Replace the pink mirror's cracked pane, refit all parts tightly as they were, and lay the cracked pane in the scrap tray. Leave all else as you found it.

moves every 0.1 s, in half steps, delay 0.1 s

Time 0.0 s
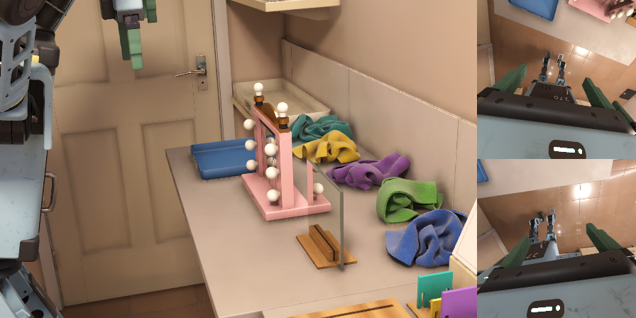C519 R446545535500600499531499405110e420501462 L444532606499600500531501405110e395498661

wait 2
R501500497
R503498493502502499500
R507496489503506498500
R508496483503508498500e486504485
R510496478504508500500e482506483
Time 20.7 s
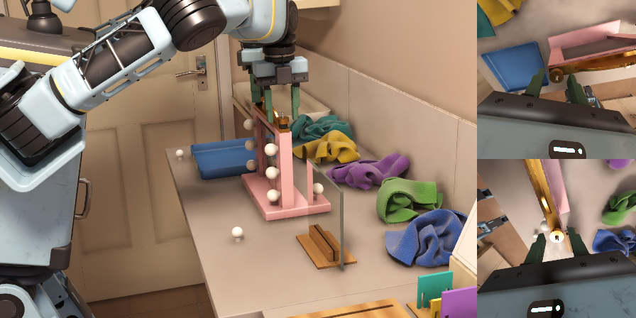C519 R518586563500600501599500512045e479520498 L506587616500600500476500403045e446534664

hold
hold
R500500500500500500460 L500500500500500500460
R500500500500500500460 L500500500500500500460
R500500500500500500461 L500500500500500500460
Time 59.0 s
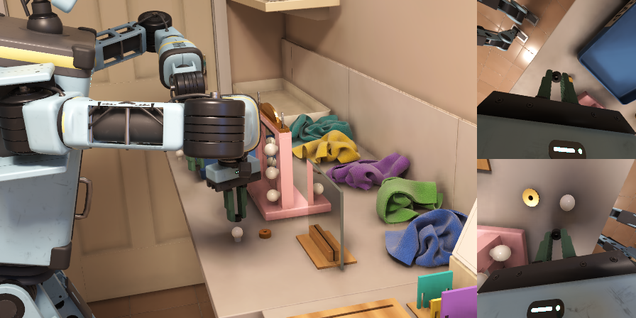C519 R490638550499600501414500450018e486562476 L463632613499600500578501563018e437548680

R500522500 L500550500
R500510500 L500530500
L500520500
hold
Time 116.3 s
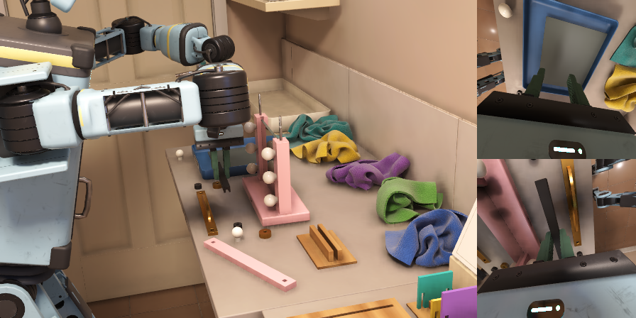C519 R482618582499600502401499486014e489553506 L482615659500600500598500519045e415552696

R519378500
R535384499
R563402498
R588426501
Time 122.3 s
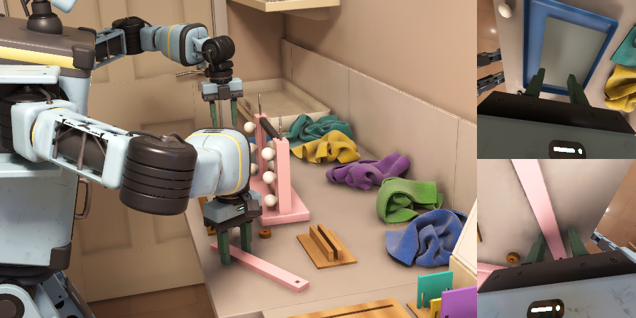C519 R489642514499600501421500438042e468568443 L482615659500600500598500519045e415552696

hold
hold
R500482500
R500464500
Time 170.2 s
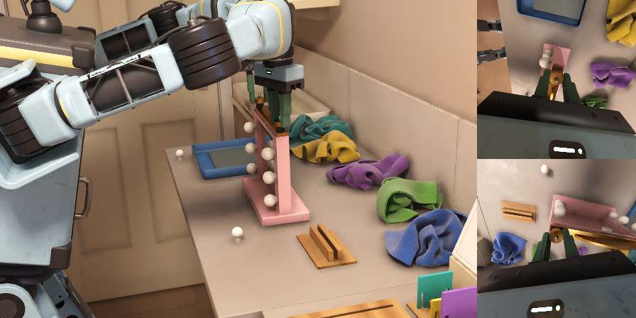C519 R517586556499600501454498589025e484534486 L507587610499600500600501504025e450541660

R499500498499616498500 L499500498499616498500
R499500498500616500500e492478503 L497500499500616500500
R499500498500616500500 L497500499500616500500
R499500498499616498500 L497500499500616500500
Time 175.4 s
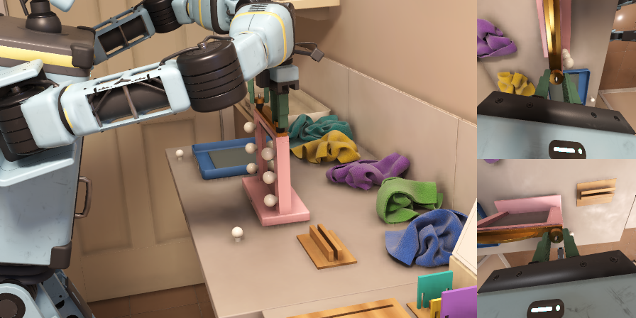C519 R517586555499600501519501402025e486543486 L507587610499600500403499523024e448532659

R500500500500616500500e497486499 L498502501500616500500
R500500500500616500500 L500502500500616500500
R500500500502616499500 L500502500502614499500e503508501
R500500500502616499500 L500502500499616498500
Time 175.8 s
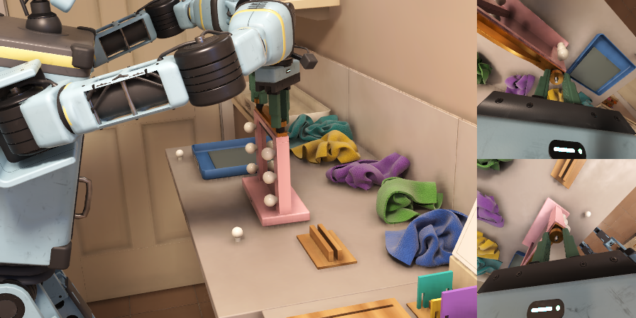C519 R517586556499600501436500423025e486541486 L507587610499600500456500590024e449536660

R500500500500616500500 L500502500500618500500
R500500500500616500500e494482499 L500502500500616500500
R499500498500616500500 L499502498500616500500
R499500498499616498500 L499502498500616500500
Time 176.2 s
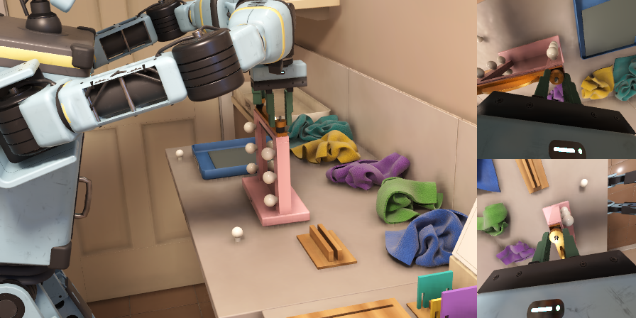C519 R517586556499600501400499500025e485538486 L507587610499600500541500591024e450539660

R499500498499616498500 L499502498500616500500
R499500498499616498500 L499502498500616500500
R499500498501616497500 L499502498500616500500
R499500498499616498500e494482501 L499502498500616500500e501504502
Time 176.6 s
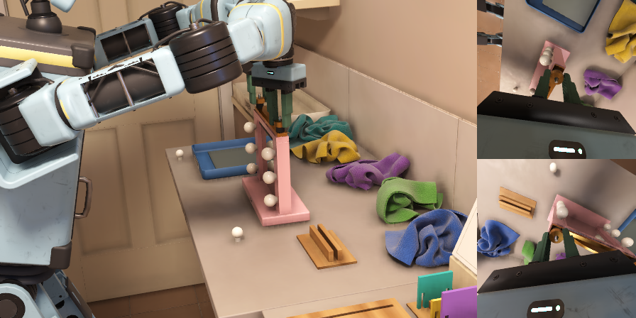C519 R517586556499600501445498584025e484535486 L507587610499600500599501516024e451542660

R499500498500616500500 L499502498499616498500
R499500498500616500500 L499502498499616498500
R499500498500616500500 L497502499500616500500
R499500498500616500500e492476505 L497502499500616500500
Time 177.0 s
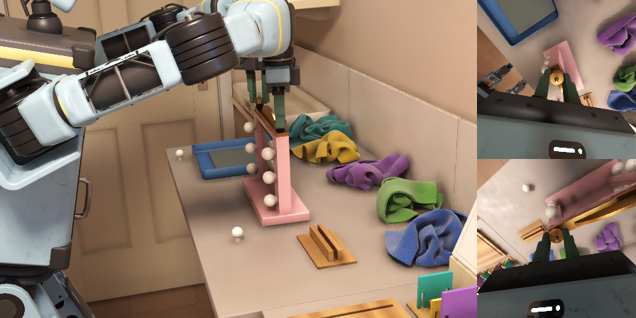C519 R517586556499600501519499598025e483532486 L507587610499600500582500442025e451543661

R499500498500616500500 L497502499500616500500
R499500498499616498500 L497502499500616500500
R501500497499616498500 L497502499500616500500
R501500497500616500500 L497502499500616500500
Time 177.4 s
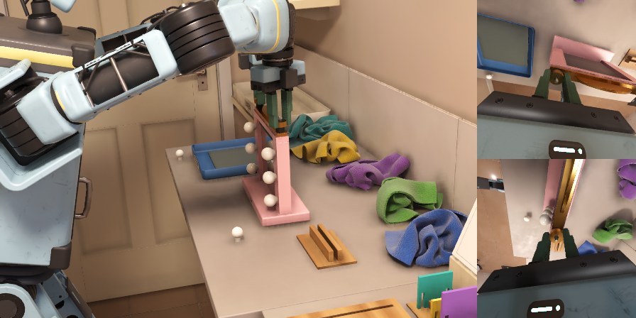C519 R517587556499600501588500548025e482527487 L507587610499600500508500400024e451545660

R501500497500590500500 L497502499500590500500
R501500497499542498500 L497502499500544500500
R501500497499510498500
hold
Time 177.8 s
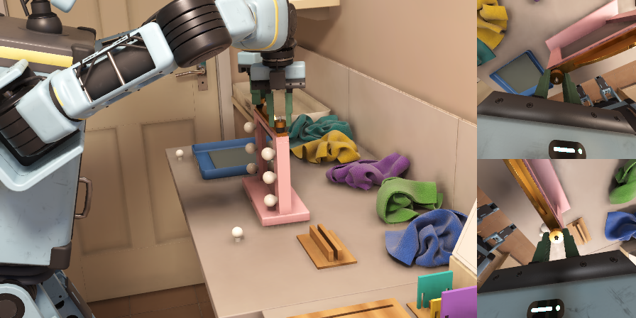C519 R517587556499600501599501487025e481525488 L507587610500600500447500415024e452547660

hold
R501500497499500498511 L497502499500498500511
hold
hold
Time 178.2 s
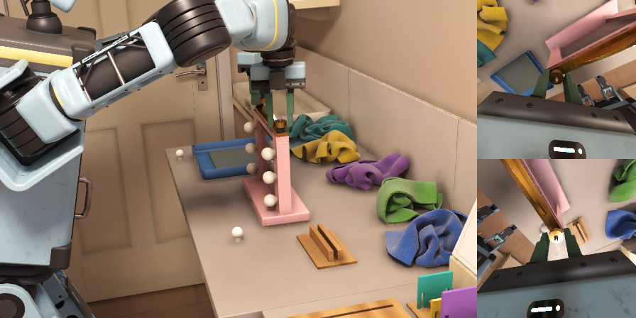C519 R517587556499600501599501486036e481525488 L507587610500600500447500415035e451547661

L501498502500500500500
R501500502500472500500 L501498502500474500500e497490499
R499500503500426500500 L500500500500426500500
R500500500500396500500 L500500500500394500500
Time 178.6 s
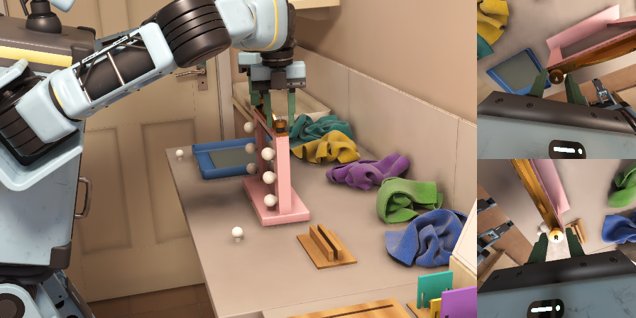C519 R517586556500600501599500513036e481526488 L507587610500600500471500404035e451546661

R499504498498386501500 L500502500498386501500
R500500500498384501500 L500500500500386500500
R501500502501384502500e506514499 L500500500500386500500
R500500500501384502500 L500500500500384500500e497486499
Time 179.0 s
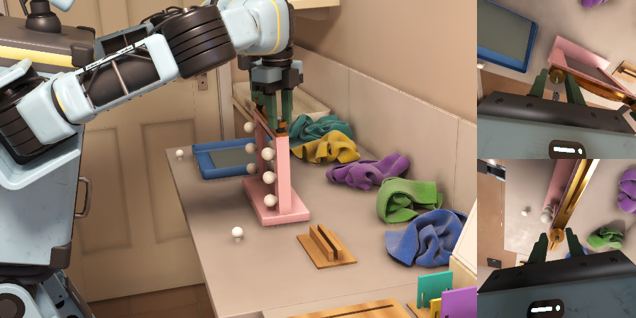C519 R517587556499600501554500584036e483530487 L507587610500600500554500416035e451545661

R500500500500384500500 L500500500500384500500
R500500500500384500500 L500498500498384501500
R500502500500384500500 L500502500498384501500
R501500502500384500500 L500500500500384500500
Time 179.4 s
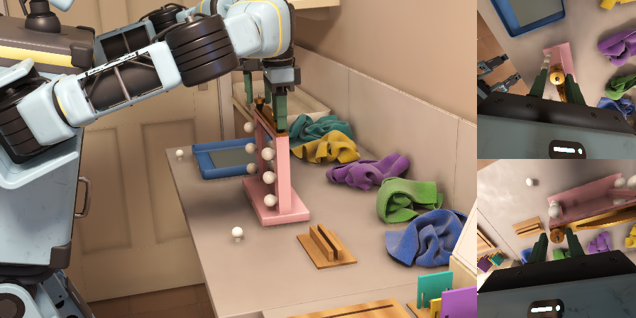C519 R517587555499600501480499598036e484533486 L507587610499600500597501478035e450543661

R498500501500384500500 L500498500500384500500
R498502501500384500500 L500500500500384500500e497484499
R500500500500384500500e503508501 L500500500500384500500
R500500500498386501500 L500500500500386500500
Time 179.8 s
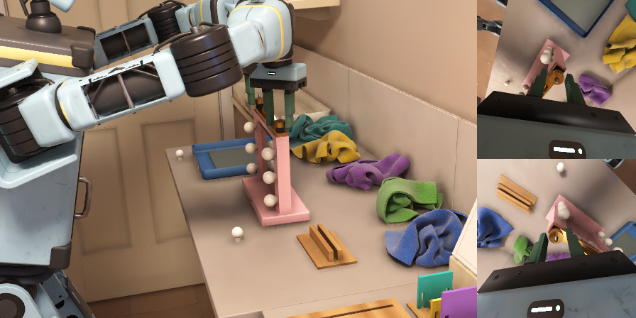C519 R517587556499600501407499536036e485537486 L507587610499600500572500570035e450540660

R500498500500386500500 L500498500500386500500
R500504500500384500500 L500504500500384500500
R500500500500384500500 L502500499500384500500
R500498500500384500500 L499498498500384500500
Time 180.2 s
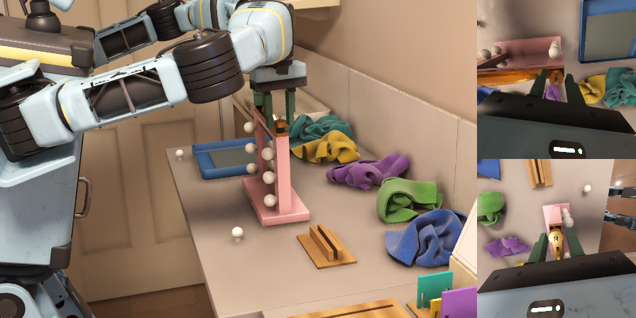C519 R517587556499600501408500462036e485540486 L507587610500600500504500600035e449538660

R500500500498384501500e502508499 L500500500500384500500
R500500500500386500500 L500500500500386500500e496484498
R500500500500384500500 L500500500500386500500
R500498500500382500500 L500498500499384498500
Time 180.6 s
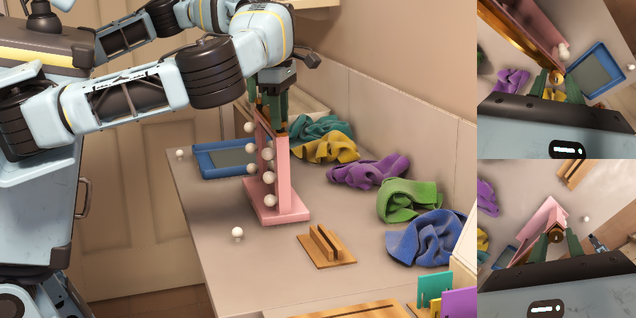C519 R517586555499600501482501402036e486542486 L507587610500600501419499558035e449534659

R500502500498384501500 L500502500498384501500
R501502502498384501500 L500500500498384501500e496480493
R501500502500384500500 L500500500500384500500
R500498500500410500464 L500498500500410500465
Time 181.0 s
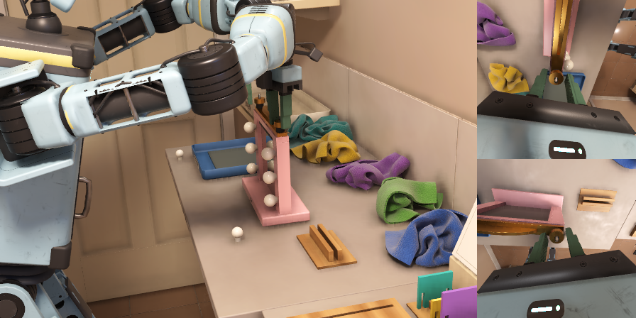C519 R517586556499600501564501423036e487545486 L507587610500600500403500474035e447530658

R499502498500458500500 L500502500500458500500
hold
hold
R498500501500526500500e499490498 L498500501500526500500
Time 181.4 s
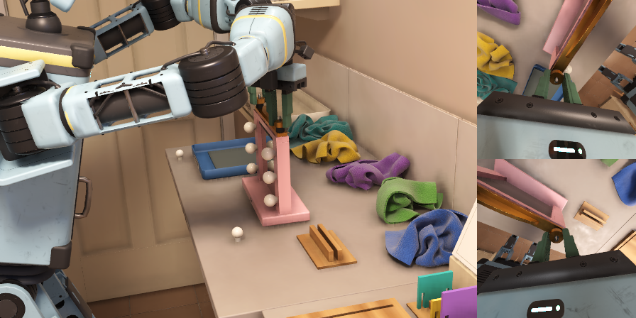C519 R517587555499600501577501437025e487545486 L507587610500600500410500456024e447530658

R498500501500574500500 L498500501500572500500
R498500501500606500500 L498500501500604500500
R498500501500614500500 L498500501500616500500
R500500500500616500500 L498500501502618499500
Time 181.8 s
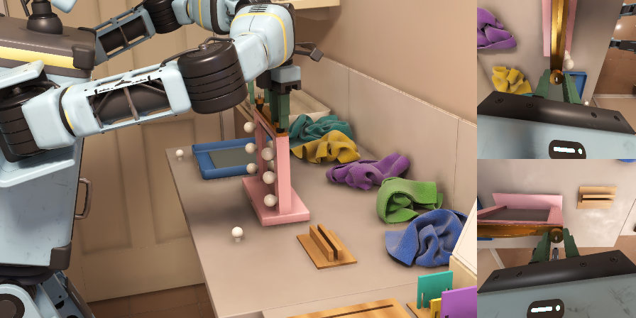C519 R517587555499600501519501402025e487543486 L507587610500600500403500523024e448533660

R500500500500616500500e497486499 L498500501502616499500e503510501
R500500500500616500500 L498500501500616500500
R500500500499616498500 L498500501500616500500
R500500500499616498500 L500500500502614499500
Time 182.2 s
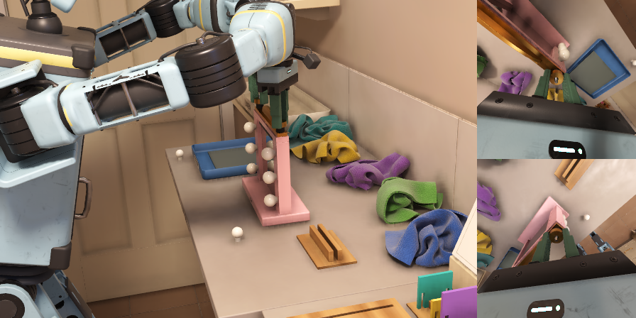C519 R517587556499600501445500416025e486541486 L507587610500600500447500585024e449535660

R500500500502616499500 L500500500502614499500
R500500500502616499500e495486496 L500500500500616500500
R499500498499614498500 L500500500500616500500
R499500498499616498500 L499500498500616500500
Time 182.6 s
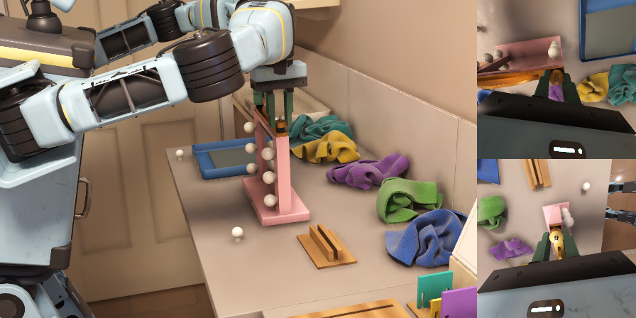C519 R517587556499600501400499500025e485539486 L507587610499600500541500591024e450540660

R499500498499616498500 L499500498502616499500e499508503
R499500498499616498500 L499500498502618499500
R499500498499616498500e494480501 L499500498500618500500
R499500498499616498500 L499500498500616500500
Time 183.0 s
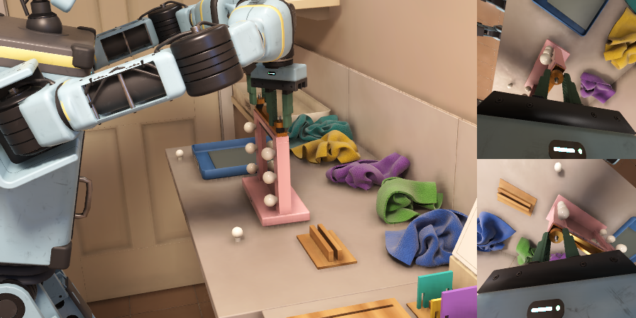C519 R517587556499600501428498569025e485537486 L507587610499600500593501536024e450541661

R499500498499616498500 L499500498500616500500
R499500498499616498500 L499500498500616500500
R499500498499616498500 L499500498500616500500
R499500498499616498500e492478503 L497500499500616500500e499502503
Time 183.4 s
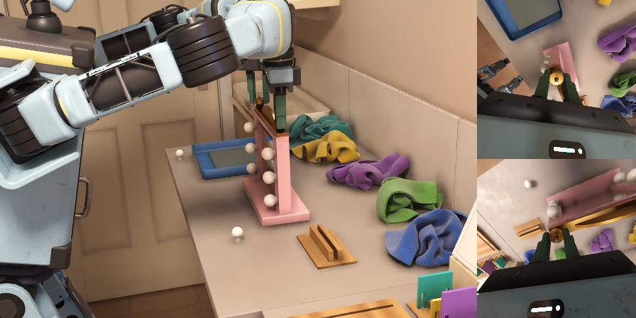C519 R517587556499600501508499600025e484533486 L507587610499600500587501451024e451544660

R499500498500616500500 L497500499499616498500
R499500498500616500500 L497500499500616500500
R499500498500616500500 L497500499500616500500
R499500498499616498500 L497500499500616500500
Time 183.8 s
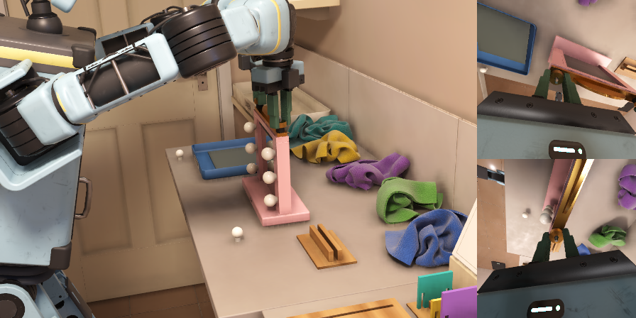C519 R517587556499600501588500548025e482529487 L507587610499600500507500400024e451545661

R499500498499616498500e490476506 L497500499500616500500
R501500497499590498500 L497500499500590500500
R501500497499542498500 L497500499500542500500
L497500499500510500500
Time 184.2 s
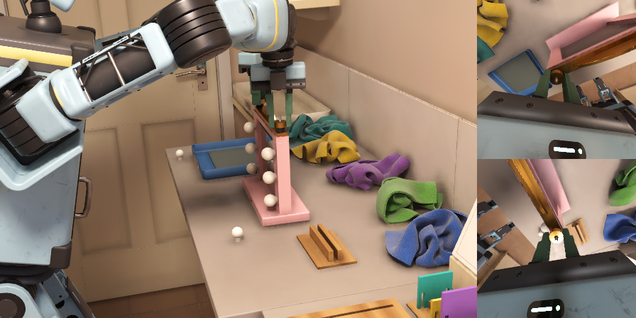C519 R517587556499600501599501489025e481525488 L507587610499600500448500414024e451546660

R501500497499502498500
hold
hold
R501500497499498498511 L497500499500500500511
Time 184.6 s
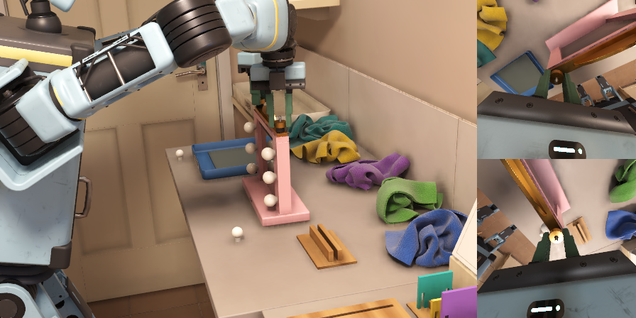C519 R517587556499600501599501486025e481525488 L507587610500600500447500415024e451547660

hold
hold
hold
R499500503500472500500 L501500502500472500500
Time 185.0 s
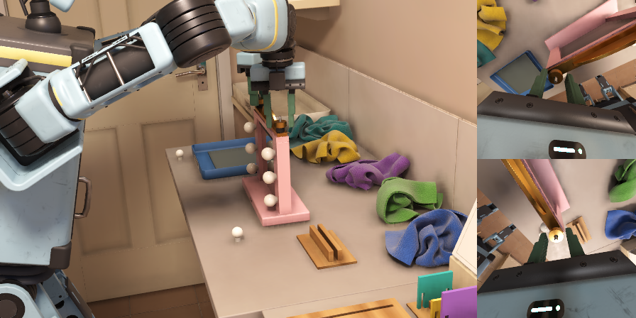C519 R517587555499600501599501487036e481525488 L507587609499600500447500416035e451547661

R499500503500426500500 L501500502500426500500
R500500500500396500500 L500500500500394500500
R500500500501386502500 L500500500500386500500e498488501
R500500500498384501500 L500500500500384500500
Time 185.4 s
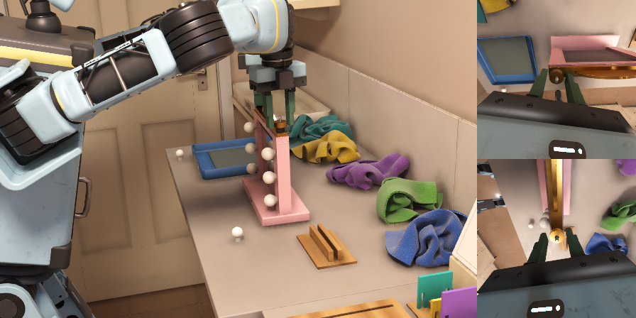C519 R516587556500600501590500544036e482528487 L507587610500600500503500400035e451546661

R500500500498384501500e505516497 L500500500500384500500
R501498502500384500500 L500500500498384501500
R500502500500384500500 L500500500498384501500
R500502500500384500500 L500502500500384500500
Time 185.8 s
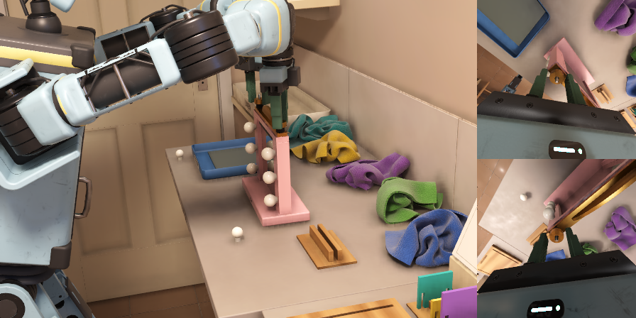C519 R517587556499600501512499599036e484533486 L507587610499600500585501447035e451544661

R500500500500384500500e503510498 L500500500500384500500
R500500500498384501500 L500500500500386500500
R498500501498384501500 L500498500500384500500e496486500
R500500500500384500500 L500500500500384500500
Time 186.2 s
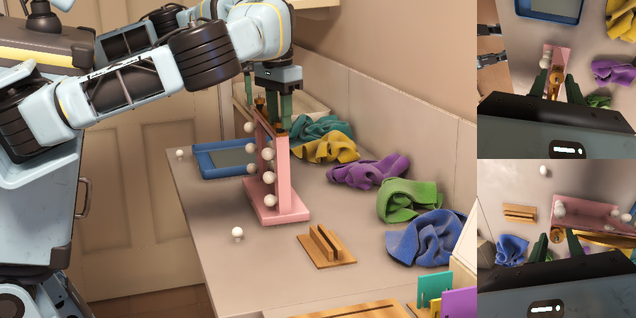C519 R517587556499600501431499573036e485536486 L507587610500600500595500532035e450542661

R500500500500384500500 L500500500500384500500
R500500500500384500500 L500500500500384500500
R500500500498384501500 L500500500500384500500e494482499
R500500500498386501500 L500500500500384500500
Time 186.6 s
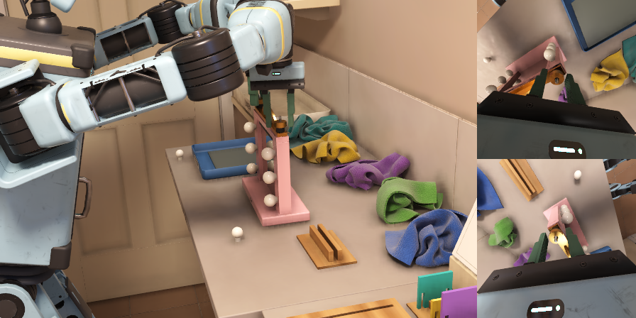C519 R517587555500600501400500493036e485539486 L507588610499600500536500593035e450539660

R501500502500384500500 L500498500500384500500
R500500500501384502500e502506499 L500502500498386501500
R500502500498384501500 L500500500499386498500
R500500500500386500500 L500498500500384500500
